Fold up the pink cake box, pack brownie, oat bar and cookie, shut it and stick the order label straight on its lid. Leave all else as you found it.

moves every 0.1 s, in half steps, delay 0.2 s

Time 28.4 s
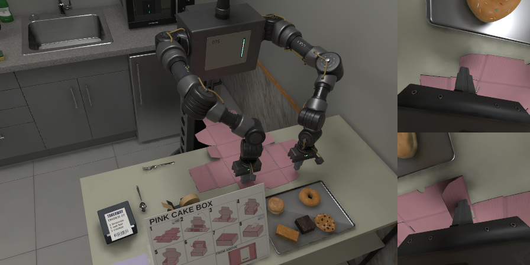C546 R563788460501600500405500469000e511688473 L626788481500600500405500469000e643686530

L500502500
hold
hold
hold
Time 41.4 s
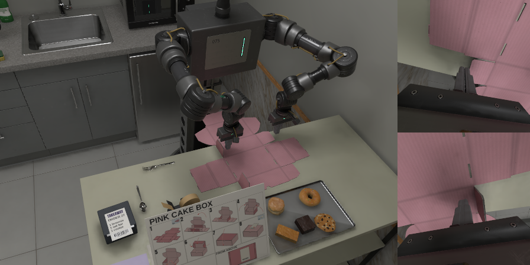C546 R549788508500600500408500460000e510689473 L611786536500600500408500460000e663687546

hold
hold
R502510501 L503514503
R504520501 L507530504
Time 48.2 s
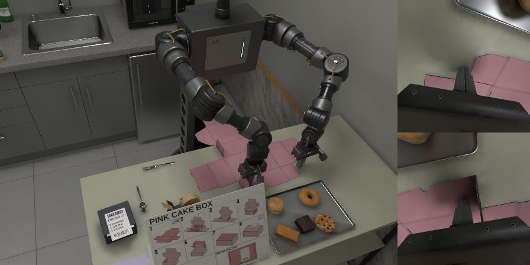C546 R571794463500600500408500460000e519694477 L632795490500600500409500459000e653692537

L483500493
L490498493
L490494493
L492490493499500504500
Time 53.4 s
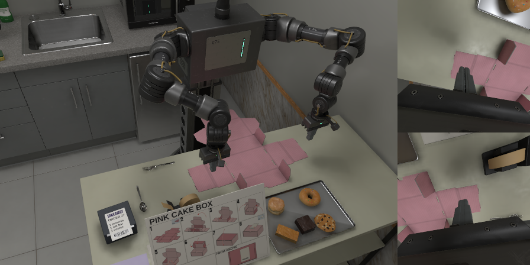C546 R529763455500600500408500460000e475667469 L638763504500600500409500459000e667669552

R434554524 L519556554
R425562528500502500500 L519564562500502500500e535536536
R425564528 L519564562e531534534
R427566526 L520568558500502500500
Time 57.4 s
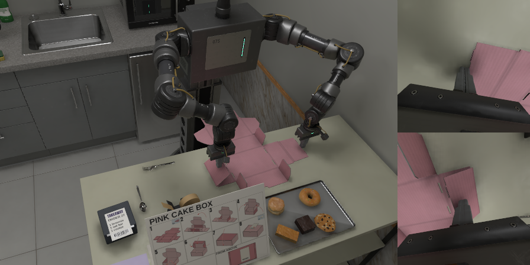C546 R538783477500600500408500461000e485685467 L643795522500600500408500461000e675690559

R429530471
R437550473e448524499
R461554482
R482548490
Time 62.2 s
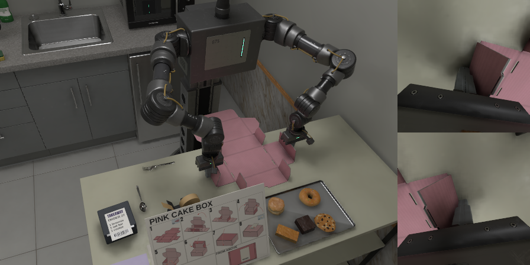C546 R526795472500600500408500461000e476692467 L625795513500600500408500460000e663691545

R508478502 L492478498
R507470504 L490470497
R511464505 L487464494e497470497
R515460507 L483458493
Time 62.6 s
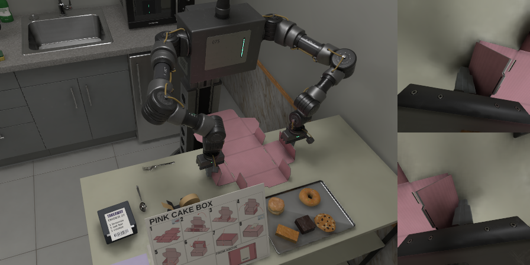C546 R527792472499600500408499461000e476690467 L624792513501600500408501461000e663689545

R522456509 L478456491
R528454511 L472452488
R533456514 L467456486
R539460516 L461458482
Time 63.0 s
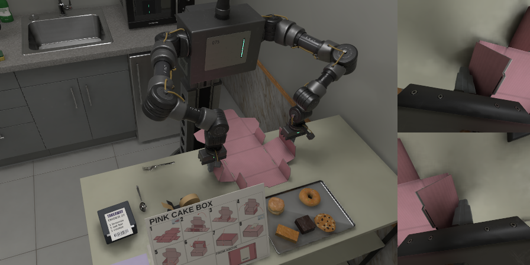C546 R529784473499600499408499461000e478684467 L622784512501600500408501461000e662683544

R543464517 L456464480
R546472520 L452468479
R548478521e546480506 L451476477
R548484521 L451484477
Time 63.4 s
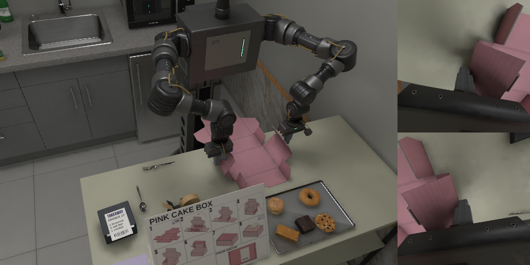C546 R536776476500600499408499461000e483680467 L615776510501600500408501460000e657678541

R545492518 L454492480
R537498515 L463498483
R522500509 L476502489
R508498502 L491502495
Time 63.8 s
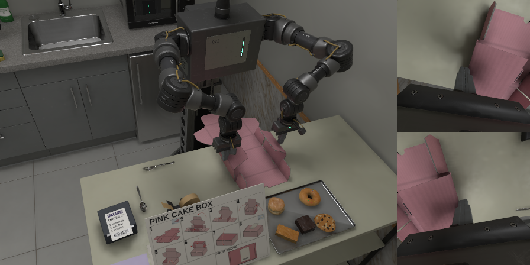C546 R545773480500600500408500461000e491678468 L606773506500600500408500460000e651676536

R480492490 L521496506
R456482480 L545486518
R435464472 L565468528e553468547
R435450472500504500500 L564452530499496502500
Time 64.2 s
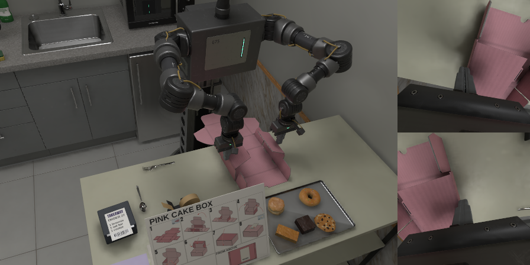C546 R542772478500600500408500461000e488676468 L609772507500600500408500461000e654675538

R464432475500524500500e454446507 L541436516493476502500
R504424478500548500500e498432514 L508432502486454504500
R545436474500564500500e542444515 L481440488481438507500
R571460471501570502500e564470511 L466454481481432509500
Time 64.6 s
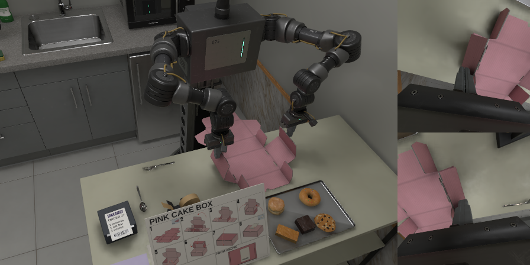C546 R535761474501600500403501474000e479667469 L617761510499600495414497449000e662668547

R589488468501570502500e581500508 L449472474481432509500
R596502464500568500500 L434484468481432509500
R601508461500568500500 L425492465481432509500
R601510463500568500500e604512523 L424496467481432509500
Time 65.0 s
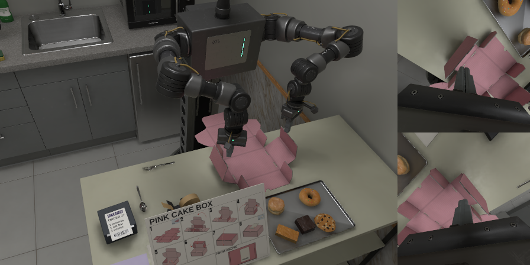C546 R552756467500600500403500525000e493665471 L607755505499598480450482415000e659665545

R600514465498568499500e606514530 L426502469481432509500e421494443
R596524464498568499500e603528531 L429506472481432509500e404478444
R588542464498570499500 L432518475481432509500e394484443
R579558459498570499500 L435528479481432507500e385488445
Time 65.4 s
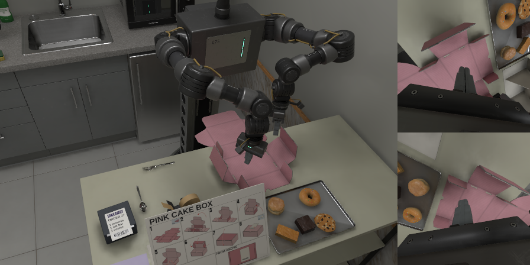C546 R568759461500600501420499559000e513668476 L595755500504595470485471405000e645664535

R571568459498568499500 L441540482481434507500e378500449
R566566461498562499500 L448540486481438507500
R545546476498542499500e572556551 L466530494486458506500
R524522489498520499500e539526529 L484514499493478504500
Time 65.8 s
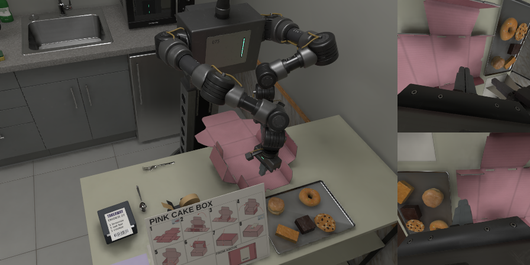C546 R583771453500600501456499590000e532683485 L583762496515591462530459414000e623663525

R507504496498506499500e508502507
L498500499
hold
hold
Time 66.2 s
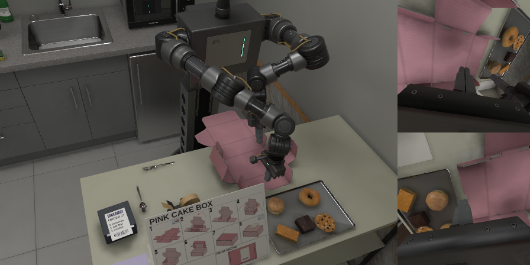C546 R585772452500600500461500592000e537686488 L582763496516591461536458417000e619665524

hold
L505532497
L507564492
L510588488
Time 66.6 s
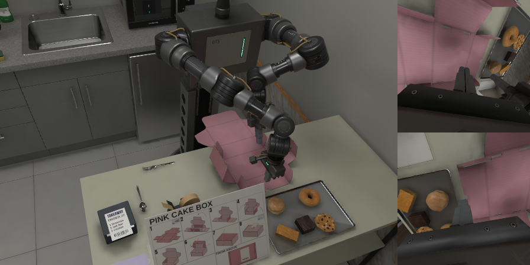C546 R585772452500600500461500592000e537686488 L582766495516591461535458417000e619666523

R501502498 L508588486e497572489
L510588488e497570491
L507584490
L506570493500498500500
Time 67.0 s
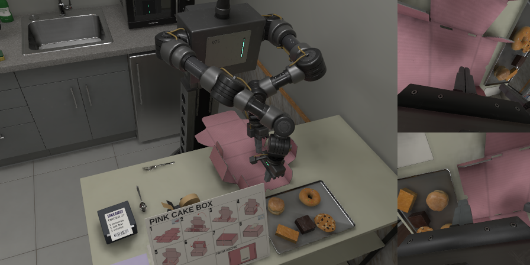C546 R585773452500600500461500592000e537686488 L583781493517591461535458416000e619680521

L503550497
L500532500
L500520500
L499512502
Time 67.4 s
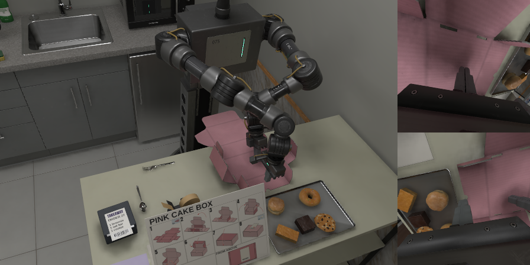C546 R585773452500600500461500592000e537686488 L584792492517591462536458417000e619689521

L498508501
L488504505
L476502511
L464502514
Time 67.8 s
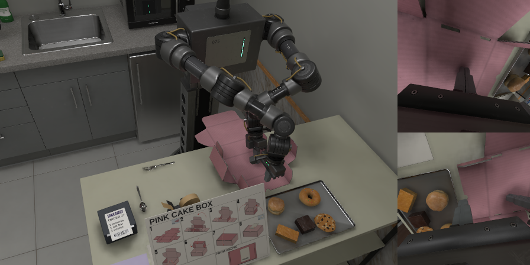C546 R585772452500600500461500592000e537686488 L584794492517591461536458417000e619691521

L462502516
L466502515
L475502513
L480502511
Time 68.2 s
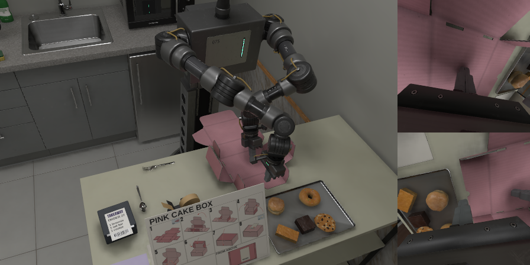C546 R585773452500600500461500592000e537686488 L577794495517591461536458417000e613692520

L485502508
L490502505
hold
hold
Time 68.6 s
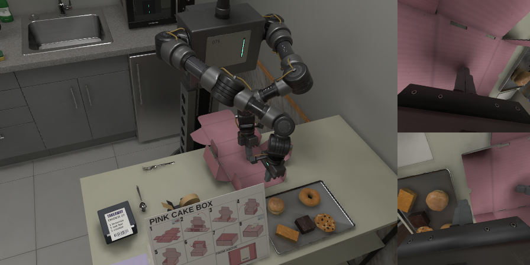C546 R585773452500600500461500592000e537686488 L575794497517591461536458417000e610692519

hold
L500502500
R494518498 L500506500
R485550493 L501510498500502500500
R476580491 L501516496e510522503
R472594488 L502520494500502500500e513530504
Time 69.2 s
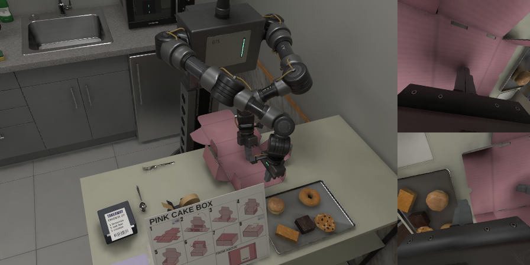C546 R584776452500600500461500592000e537688488 L574794497517591461536458417000e610693519

R479586487 L502522494e513532504
R490568491
R499548496
R501530498
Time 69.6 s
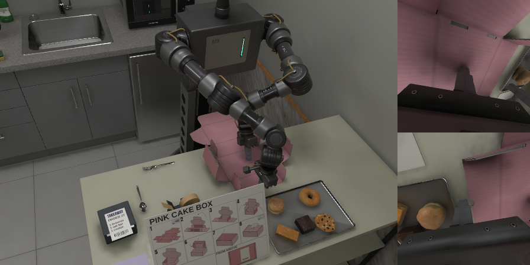C546 R580791451500600500461500592000e536699488 L574794497517590461535457417000e612696520

R498518501
R496510505
R495504509
R495502511
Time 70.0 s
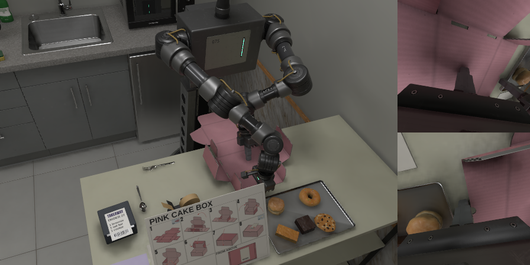C546 R580795452500600500461500592000e536702488 L574794497517590461535457417000e612696520

R495498511
R495496509
R497490510
R497484510
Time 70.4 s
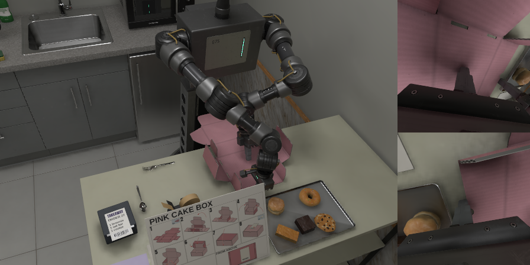C546 R579795452501600498461502592000e532700485 L574794497517591461535458417000e612695520

R497480511
R495474515
R493468517
R491464522
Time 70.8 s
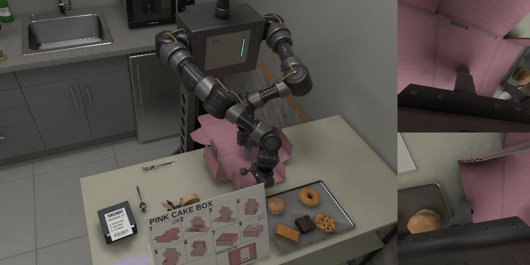C546 R579791453501600498462502592000e530696484 L574794497517591461535458417000e612696520

R486462531
R484460539
R482464547
R478474552
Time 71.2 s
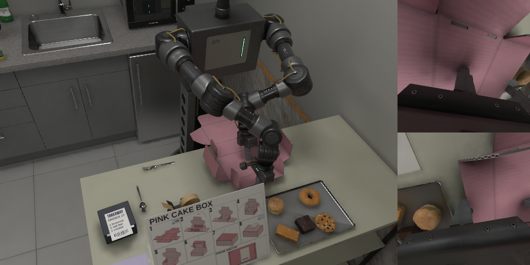C546 R578782456501600498462503592000e525689480 L574794497517591461535458416000e612695520

R489484530
R505492489
R521500452
R528500435
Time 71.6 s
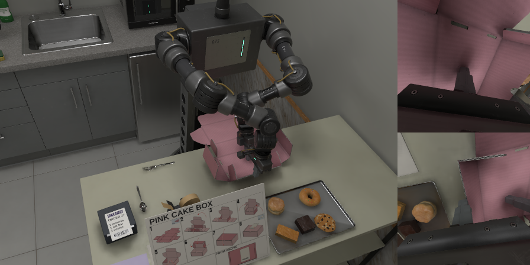C546 R575777462501600498462502592000e521686478 L574794497517590461535457417000e612696520

R517500451502500501535
R493502481504500501500
R476514511506500502540
R471530533508500502540e466504481
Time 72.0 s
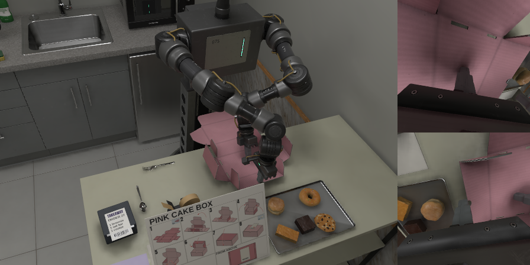C546 R579777453500600500461500592000e529687482 L574794497517590461535457417000e612696520

R478550539506500502540
R486570533503500503538
R488564526
R488534528
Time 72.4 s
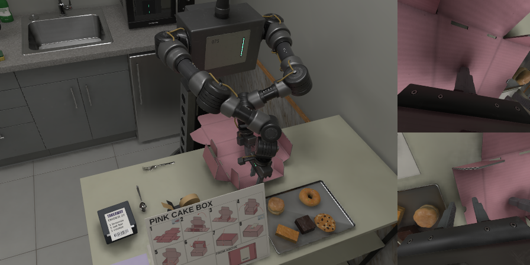C546 R574783459499600504461496592054e524691479 L574794497517590461535457417000e612696520

R487496530
R486470531
R483462535
R481462542
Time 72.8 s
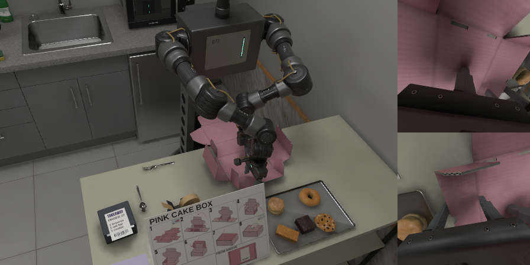C546 R572787464498600503462497592072e520691477 L574794497517590461535457417000e612696520

R480470544504500501488
R481476542
R484488533504500501467
R490504520502500501500
